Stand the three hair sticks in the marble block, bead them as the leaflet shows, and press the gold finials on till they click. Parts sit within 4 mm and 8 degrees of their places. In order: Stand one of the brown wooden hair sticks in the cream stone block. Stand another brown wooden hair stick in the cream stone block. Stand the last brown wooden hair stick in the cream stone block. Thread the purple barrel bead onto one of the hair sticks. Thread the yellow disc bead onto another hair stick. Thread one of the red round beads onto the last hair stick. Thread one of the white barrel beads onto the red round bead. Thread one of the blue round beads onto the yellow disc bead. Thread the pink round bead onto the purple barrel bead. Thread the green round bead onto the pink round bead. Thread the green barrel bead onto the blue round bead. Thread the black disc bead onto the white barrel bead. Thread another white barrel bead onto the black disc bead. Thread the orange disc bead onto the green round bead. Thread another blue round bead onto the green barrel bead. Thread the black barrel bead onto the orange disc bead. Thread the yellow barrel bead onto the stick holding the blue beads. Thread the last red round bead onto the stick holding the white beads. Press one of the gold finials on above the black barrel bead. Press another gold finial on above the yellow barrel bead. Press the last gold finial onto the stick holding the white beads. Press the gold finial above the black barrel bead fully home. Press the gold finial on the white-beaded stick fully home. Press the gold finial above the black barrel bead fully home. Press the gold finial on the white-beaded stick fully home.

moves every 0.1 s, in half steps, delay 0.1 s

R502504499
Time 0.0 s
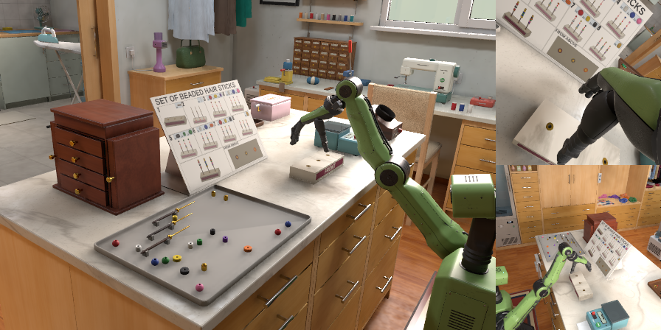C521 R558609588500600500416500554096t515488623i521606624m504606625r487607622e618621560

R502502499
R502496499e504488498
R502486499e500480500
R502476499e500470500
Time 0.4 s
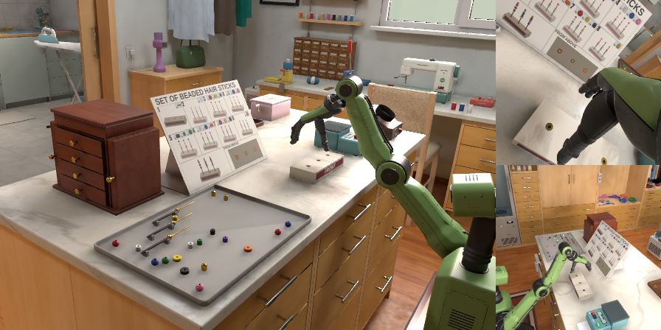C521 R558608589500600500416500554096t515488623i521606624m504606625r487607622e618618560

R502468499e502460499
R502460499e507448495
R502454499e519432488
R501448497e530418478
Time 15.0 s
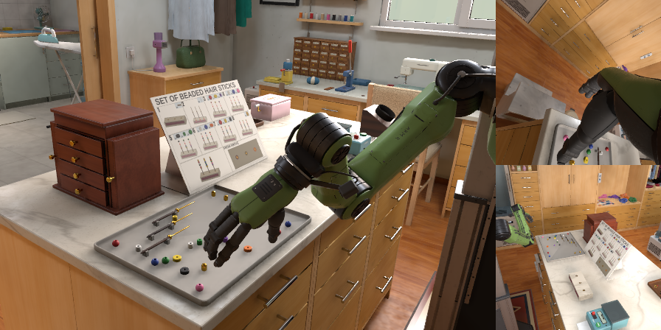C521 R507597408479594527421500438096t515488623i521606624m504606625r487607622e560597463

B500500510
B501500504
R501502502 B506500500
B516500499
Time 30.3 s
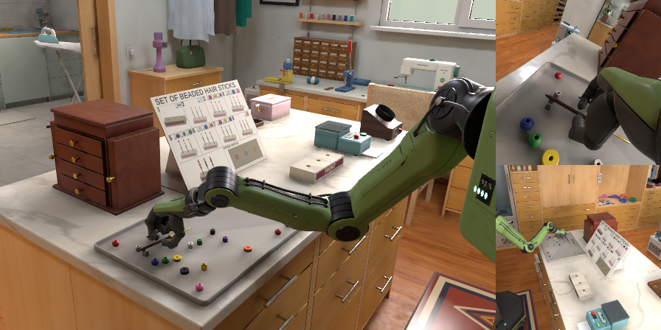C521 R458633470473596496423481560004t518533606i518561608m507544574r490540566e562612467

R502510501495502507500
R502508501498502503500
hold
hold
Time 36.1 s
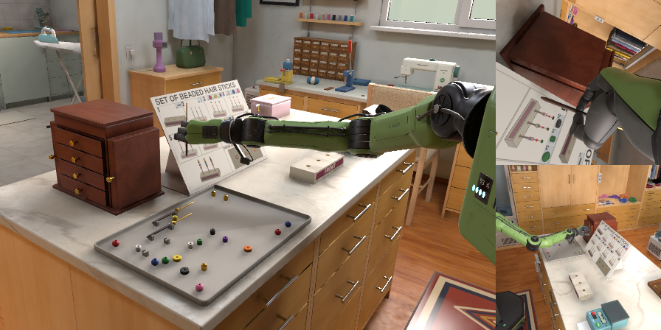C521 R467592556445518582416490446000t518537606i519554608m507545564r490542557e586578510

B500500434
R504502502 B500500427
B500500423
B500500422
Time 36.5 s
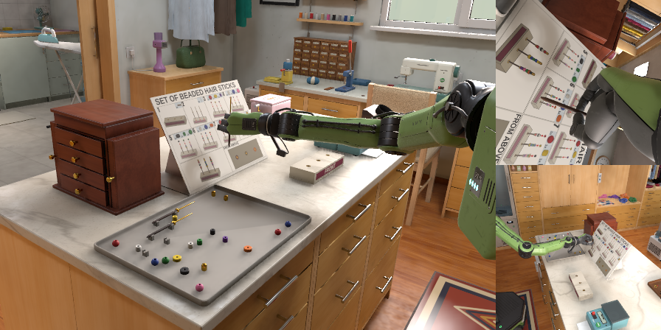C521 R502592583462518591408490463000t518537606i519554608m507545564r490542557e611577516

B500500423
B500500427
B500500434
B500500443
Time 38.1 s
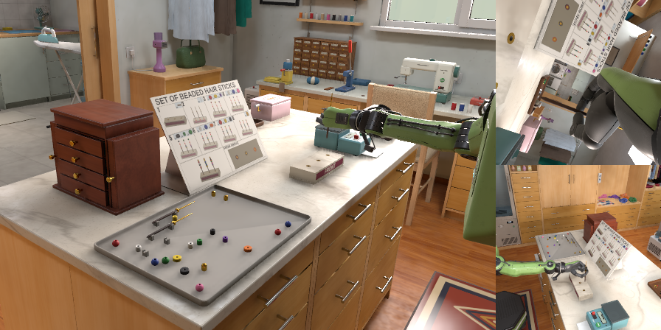C521 R575596613493518598401491495000t518537606i519554608m507545564r490542557e649580512

R512546502
R508534500500498500500
R502518498
hold
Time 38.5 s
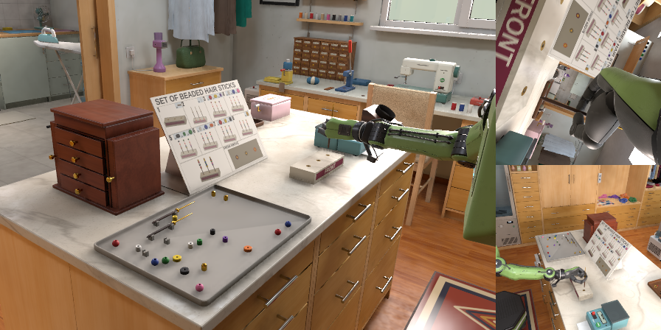C521 R577604614490518598401491491000t518537606i519554608m507545564r490542557e648583511

hold
hold
hold
Rt502504498
R502500500
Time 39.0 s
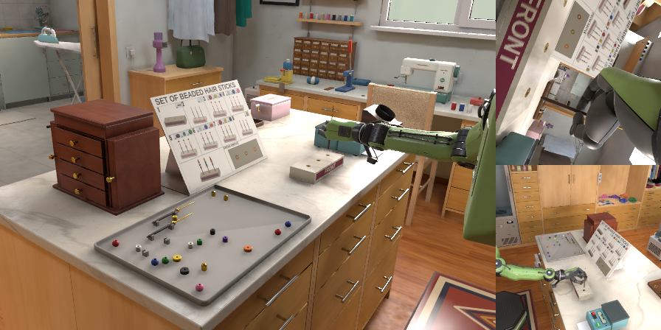C521 R577604613490518598401491491000t518537606i519554608m507545564r490542557e648583511

hold
hold
hold
R498506498500506494500
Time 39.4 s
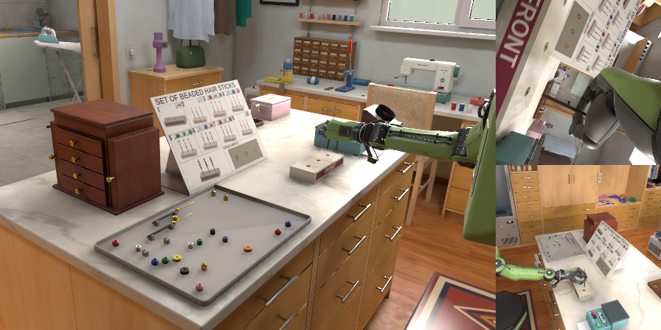C521 R578604614490518598401491491000t519537606i519554608m507545564r490542557e648583511

R496512498500512490500
R498516498500508492500
R502518500
R504520500
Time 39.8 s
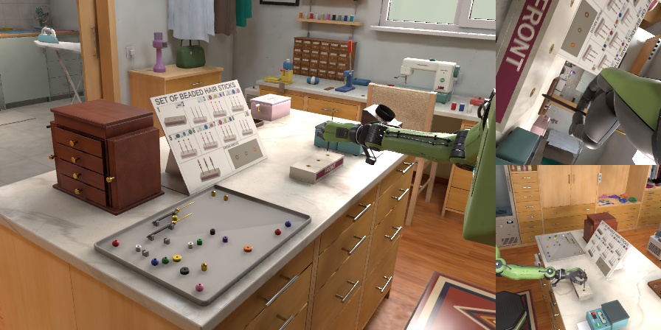C521 R578607613496518598400496496000t519537606i519554608m507545564r490542557e647585510

R502520500
R500518500
R500516500
R500510498
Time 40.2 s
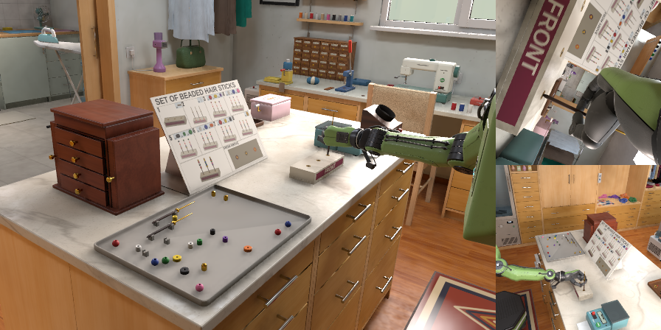C521 R578610614496518598400496496000t519537606i519554608m507545564r490542557e645587509

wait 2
R500502500
hold
R498504500
R500516498
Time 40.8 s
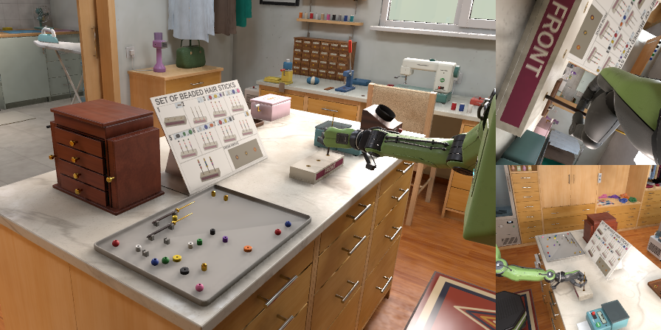C521 R578611614496518598400496496000t519537606i519554608m507545564r490542557e645587509

R500530498500498500500
R500536498
R500532500
R500520500
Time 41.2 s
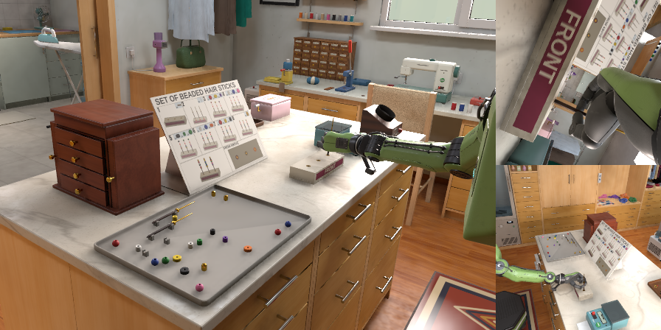C521 R578616613495518598400496495000t519537606i519554608m507545564r490542557e642590508

R500508500
hold
hold
hold
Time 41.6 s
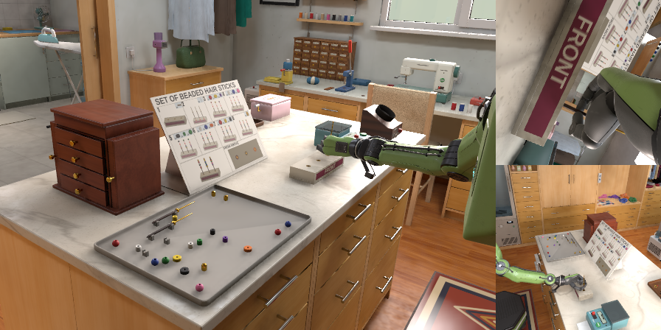C521 R578618613495518598400496496000t519537606i519554608m507545564r490542557e642590508

Rt500503499i500497499
R500500500t500501500i500499500
R500498500t500499500i500501500
R500498498t500498500i500502500
R502498488502492500500t500496501i500503500
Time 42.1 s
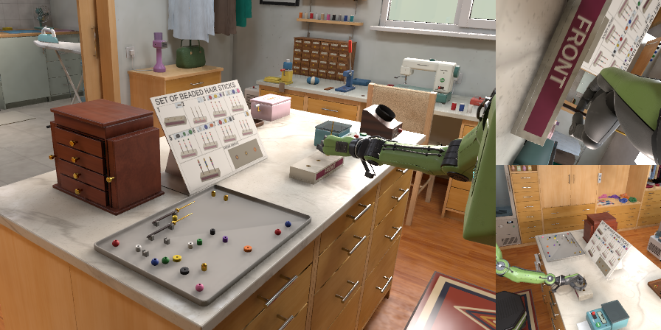C521 R578617613495518598400496496000t519536606i519555608m507545564r490542557e642590508

R504500478502486500500t501495501i500504500
R506498472500480500500t500495501i499507500m500499504r500499504
R506492470500478500500t499498499m500500506r500499505
R506484472500476500500i499504500m499500506r500499506
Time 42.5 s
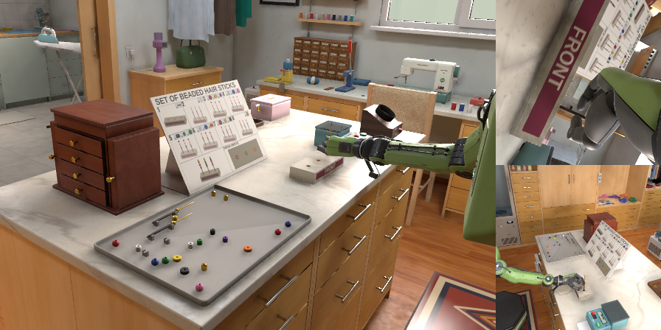C521 R578616609484518597401496485007t519531607i518561608m507544567r490541560e650587508

R504480474500476500500t499500499m499500505r500499505
R504476478500476500500m500499504
R504472480500476500500
R500470482500478500500
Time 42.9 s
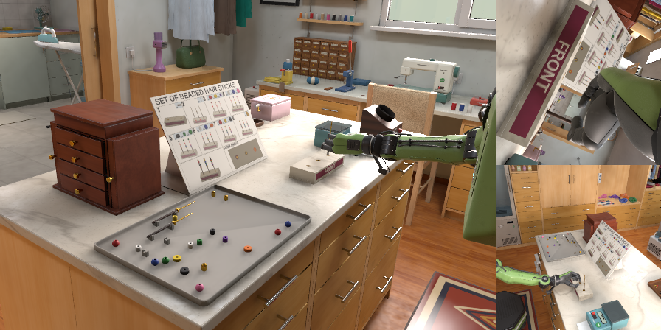C521 R579611603468517593405496468008t518531606i518563608m506544573r490540565e656579510

R490470478498480500500
R462476464494484508500
R434484451488488516500
R416496441480494522500
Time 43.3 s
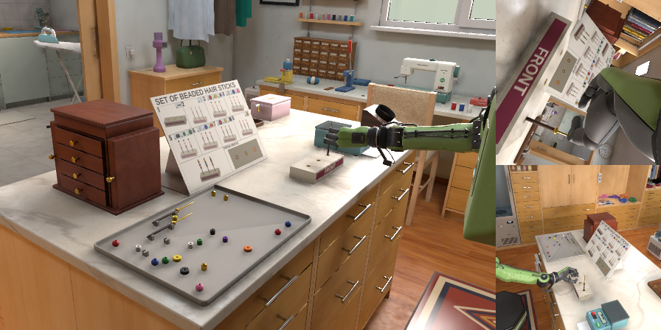C521 R573606597455519587411492456008t518531606i518563608m507543574r490540566e657576510

R411502437476496524500
R413506435474500526500
R417508437474502528500
R419510437474502528500
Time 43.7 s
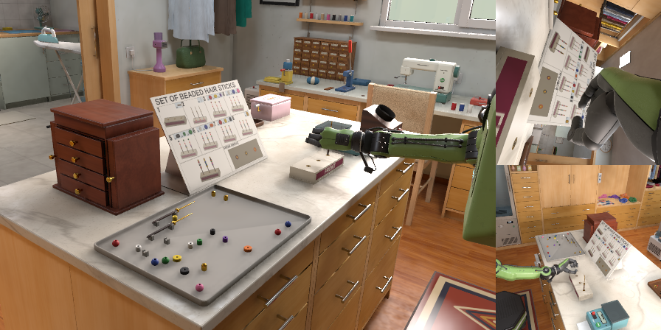C521 R555606583450525583415468458008t518531606i518563608m507543574r490540566e652587507

R423510439472502526500
R425510441470504524500
R427510441470504522500
R428508441470504522500
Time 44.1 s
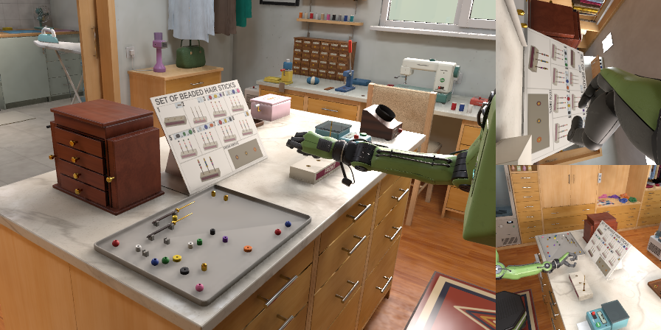C521 R539608570447532578422445470008t518531606i518563608m507543574r490540566e643600499

R429510441468504520500
R432510441466504518500
R431510441466504516500
R432508441464504514500
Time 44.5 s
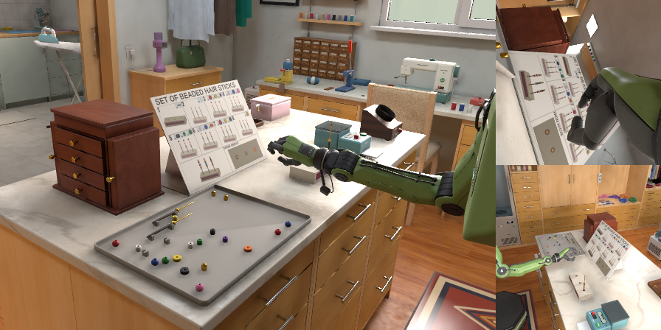C521 R524610558444542571430430487008t518531606i518563608m507543574r490540566e630611490

R431508439464504514500
R431508439464504512500
R431510437464502510500
R431510435462502508500
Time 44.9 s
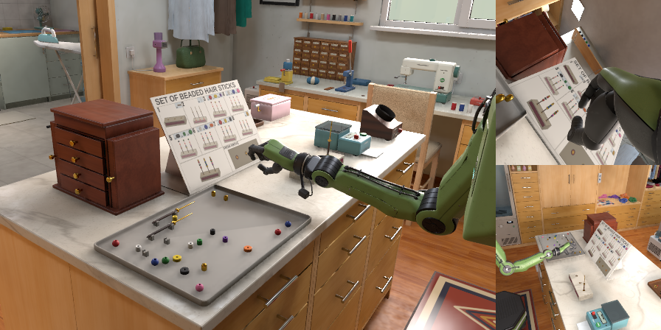C521 R509612545442554560437423509008t518531606i518563608m507543574r490540566e616617481

R429510433462502506500
R427508433462500502500
R427510431462500500500
R425510427462498498500
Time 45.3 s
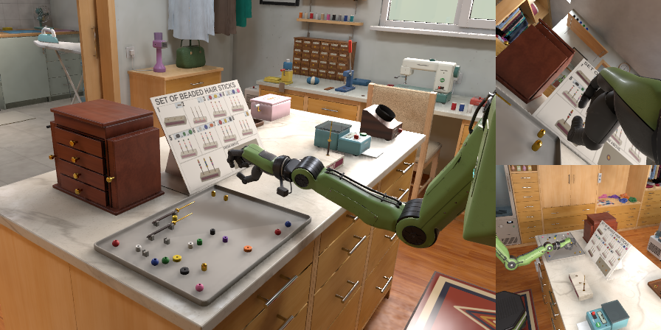C521 R494613531440567544440426530008t518531606i518563608m507543574r490540566e600618471

R425510425462496496500
R425508425462496492500
R425510425462494488500
R427510423464492486500
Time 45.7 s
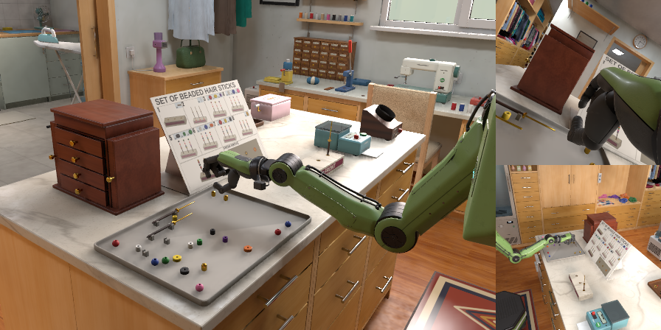C521 R479616515442579522436440548008t518531606i518563608m507543574r490540566e585614463

R429510421466492484500
R433512423468492482500
R437514427470492478500
R447518434474492476500
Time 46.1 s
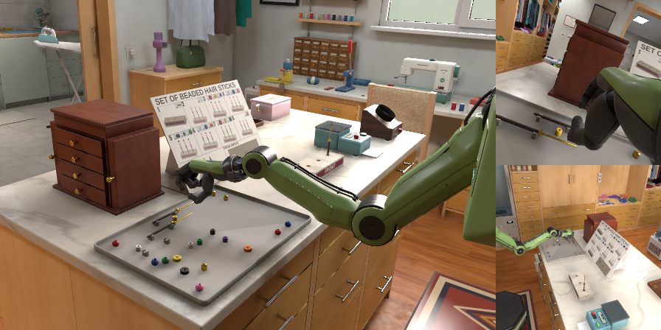C521 R465618498452588499427461556008t518531606i518563608m507543574r490540566e570605458

R458520444478492476500
R474522462484494478500
R486518476490498484500
R496512490494500492500
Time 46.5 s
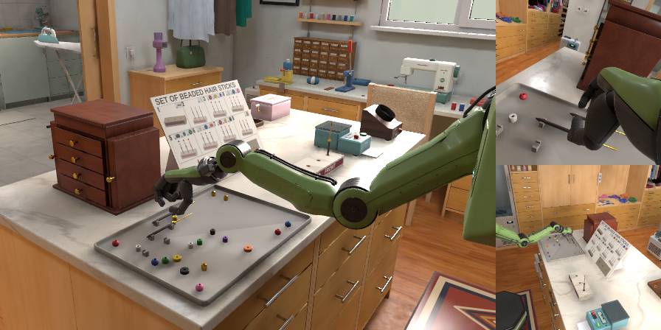C521 R458622487468593484420482557008t518531606i518563608m507543574r490540566e562596457

R498506496498500498500
hold
hold
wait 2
R500502502
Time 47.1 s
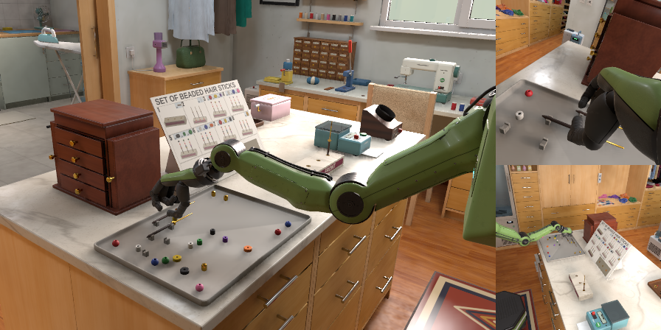C521 R458623486469593482419484557008t518531606i518563608m507543574r490540566e561595457

R500502504
hold
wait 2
R500516500
R500532500
